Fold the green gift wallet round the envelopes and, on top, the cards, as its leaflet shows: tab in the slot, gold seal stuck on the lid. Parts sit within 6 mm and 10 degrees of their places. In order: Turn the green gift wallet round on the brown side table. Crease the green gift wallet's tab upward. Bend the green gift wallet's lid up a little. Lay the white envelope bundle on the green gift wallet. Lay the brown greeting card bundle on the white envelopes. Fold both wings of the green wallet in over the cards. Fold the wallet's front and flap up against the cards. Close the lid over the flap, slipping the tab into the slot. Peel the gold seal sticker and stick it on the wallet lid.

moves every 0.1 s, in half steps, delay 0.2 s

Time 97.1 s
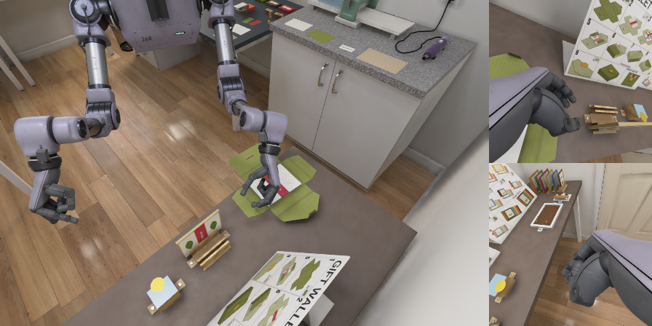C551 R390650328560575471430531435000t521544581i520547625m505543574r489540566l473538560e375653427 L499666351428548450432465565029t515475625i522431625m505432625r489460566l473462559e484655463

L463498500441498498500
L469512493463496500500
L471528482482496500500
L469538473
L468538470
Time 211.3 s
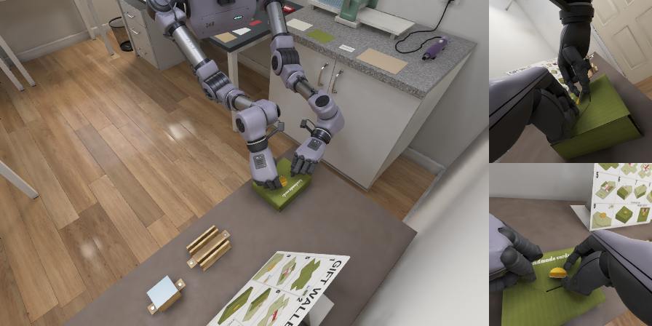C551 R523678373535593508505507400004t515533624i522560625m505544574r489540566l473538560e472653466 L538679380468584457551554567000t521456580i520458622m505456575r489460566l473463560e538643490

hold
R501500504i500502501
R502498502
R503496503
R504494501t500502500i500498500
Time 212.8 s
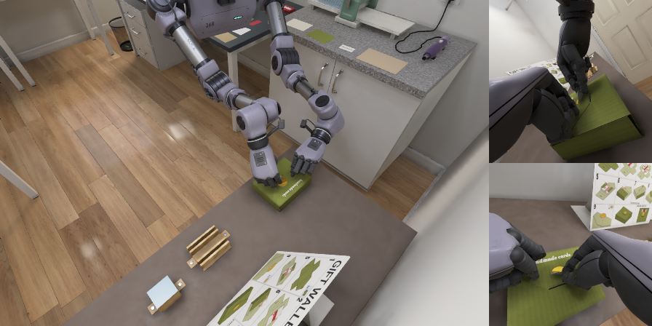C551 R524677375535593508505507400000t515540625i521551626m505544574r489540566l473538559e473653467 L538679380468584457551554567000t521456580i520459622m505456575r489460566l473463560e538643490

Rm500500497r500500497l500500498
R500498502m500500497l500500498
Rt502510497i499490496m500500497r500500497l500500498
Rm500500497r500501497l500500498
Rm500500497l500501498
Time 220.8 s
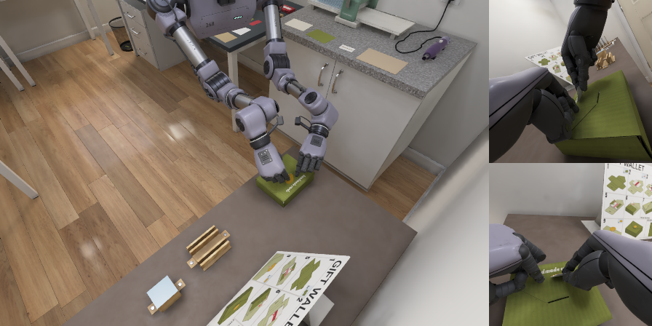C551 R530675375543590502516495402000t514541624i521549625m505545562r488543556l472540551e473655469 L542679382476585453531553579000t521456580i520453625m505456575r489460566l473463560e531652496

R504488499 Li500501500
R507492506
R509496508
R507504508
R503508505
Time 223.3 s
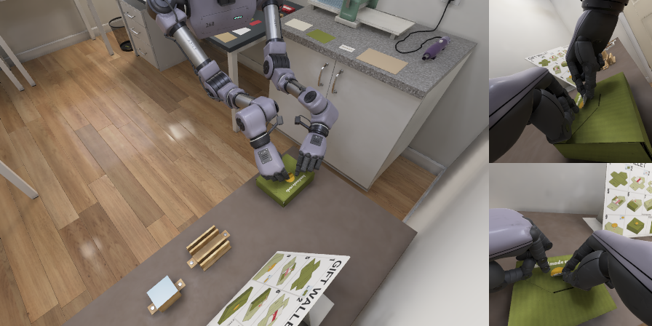C551 R530678379543590502516494402000t515541624i521549625m505545562r488543556l472540551e473657473 L542678382476585453531553579000t521456580i520454624m505456575r489460566l473463560e530652496

Rt504510497i499489496 L486500487
Rt504509497i499490496 L488502489
Rt504511496i499488495 L491504494i500501500
Rt504513495i499486493 L496508499i500500501
Rt505515494i499484492 L500510500i500501500
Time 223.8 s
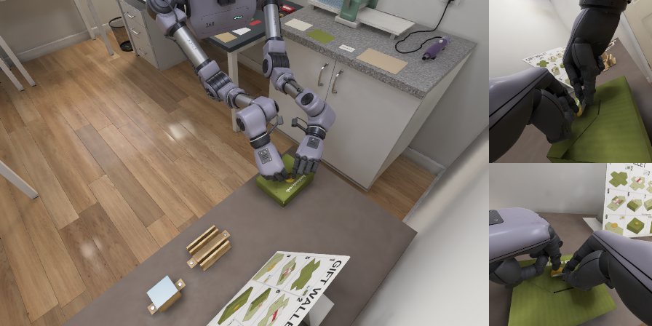C551 R530678379543590502516494402000t514541624i521549625m505545562r488543556l472540551e473657473 L538678379476585453531552579000t521456580i520453624m505456575r489460566l473463560e529649494

Rt505517493i499482491 L500510500i500499500
Rt505519492i498480490
R498502500t505518493 L500504502i500499500
Li500498501
hold
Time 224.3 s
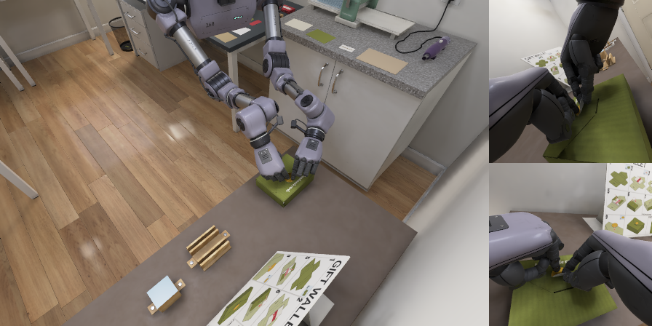C551 R530678379543590502516495402000t514542624i521549625m505545562r488543556l472540551e473657473 L538679378476585453531553579000t521456580i520454624m505456575r489460566l473463560e529649494

hold
Rt503509497i499490496
Rt500499500i500499500
R498500500i500501500
Rt500499500
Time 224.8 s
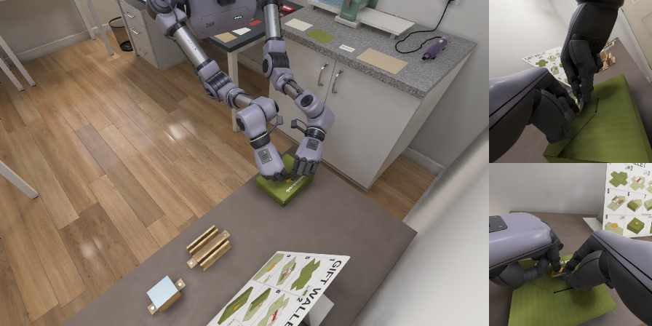C551 R530678379543590502516494402000t514541624i521549625m505545562r488543556l472540551e473657473 L538679378476585453531553579000t521456580i520452625m505456575r489460566l473463560e529649494

Rt500499500i500501500
Rt500499500i500502500
Rt500494500i501510501m500500501
Rt501489500i502518500m500499505r500498505l500499504
Rt501486500i501516498m500498507r500497506
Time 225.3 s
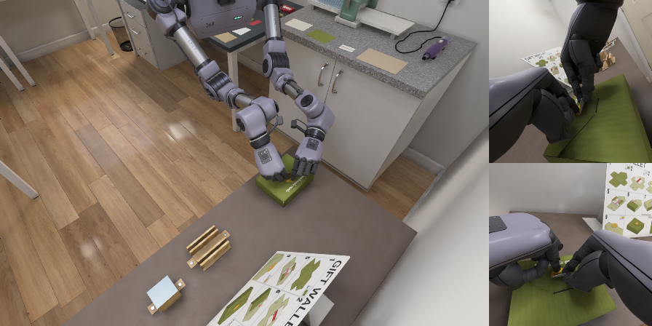C551 R530678378543590502516494402000t514540624i521549625m505545562r488543556l472540551e473657473 L538679378476585453531553579000t521456580i520452625m505456575r489460566l473463560e529649494

R500500502t501486501i501506499m500498508r500498508l500499505
Rt501489501i500499500m500500506r500499506l500499504 Li500501500
Ri500497501m500501504l500499504
Rm500501503r500500502l500499503
Rt500497501
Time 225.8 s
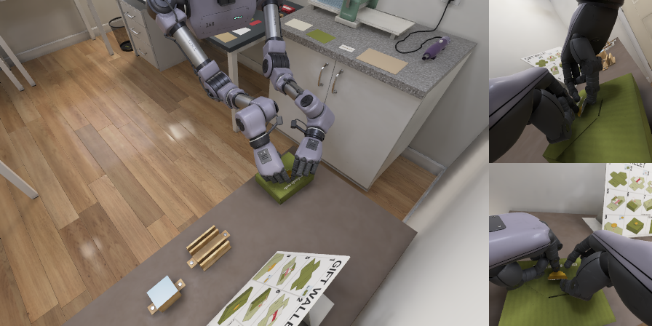C551 R530678378543590502516494402011t516526624i522563625m505543572r489540565l473538557e472657473 L538679378476585453531553579000t521456580i520453625m505456575r489460566l473463560e529649494

Rt499499501
Rt499500501
Rt499501501
Rt499502501
Rt499502500
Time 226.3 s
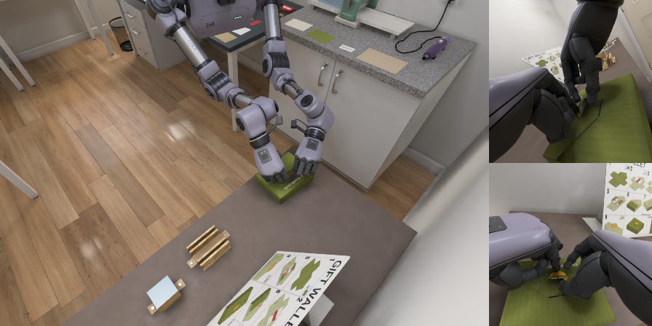C551 R530678378543590502516495402013t516525625i522562625m505544574r489540566l473538559e473657473 L538679378476585453531553579000t521456580i520453625m505456575r489460566l473463560e529649494

Rt499503500
Rt499504500
hold
Rt499505499
hold
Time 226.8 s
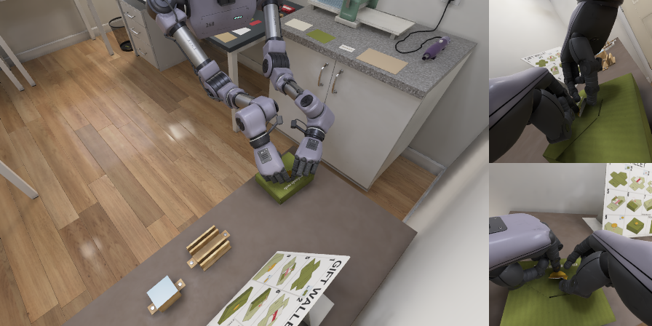C551 R530677379543590502516495402011t515526626i522562625m505544574r489540566l473538559e473657473 L538679378476585453531553579000t521456580i520453625m505456575r489460566l473463560e529649494

R500502500t499505498 Li500501500
hold
R500500500t499502499
Rt499501500
hold
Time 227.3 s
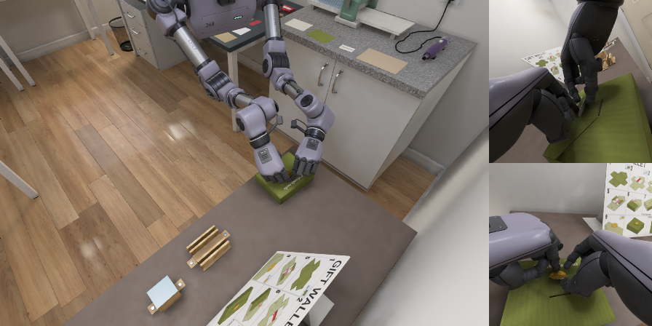C551 R530678379543590502516495402006t515531624i522562625m505544574r489540566l473538559e473657473 L538679378476585453531553579000t521456580i520453624m505456575r489460566l473463560e529649494

Rt499500500
R496500499502498498500t499495500i500504500
R492500500505496495500t500494500
R488500499506494493500t500494500i500503500
R487500501508494491500t500495500
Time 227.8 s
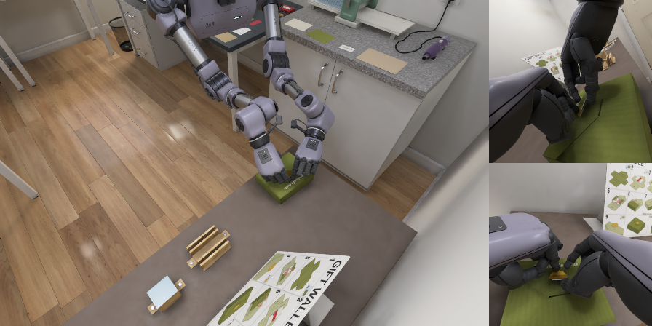C551 R529678379544590504518496402011t514528624i522565625m505544574r489540566l473538559e472658472 L538679378476585453531553579000t521456580i520454624m505456575r489460566l473463560e529649494

R491498502508494493500
Rt501498500
Rt501500500
Li500499500
hold
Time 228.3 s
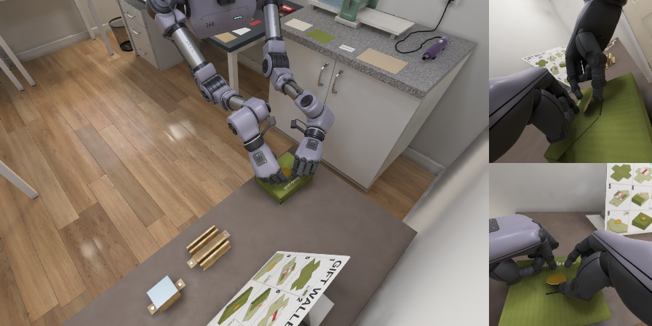C551 R528677379548587510521499402016t515523624i522566625m505544574r489540566l473538559e469658470 L538679378476585453531553579000t521456580i520454624m505456575r489460566l473463560e529649494

Rt500501501 Li500498501
hold
R500500498t500502500
hold
hold
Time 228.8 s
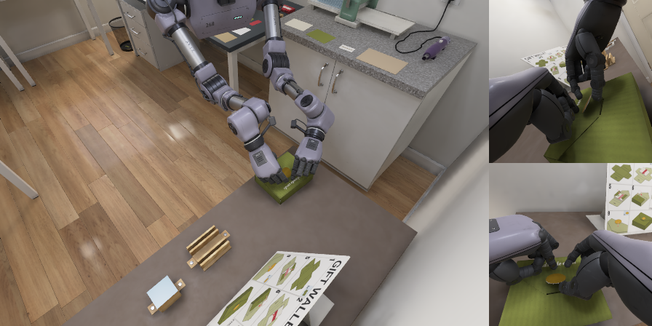C551 R528677379548587510521499402015t515524625i522566625m505544574r489540566l473538559e469658470 L538679379476585453531553579000t521456580i520453625m505456575r489460566l473463560e529649494

R500500500
hold
hold
hold
R502502498
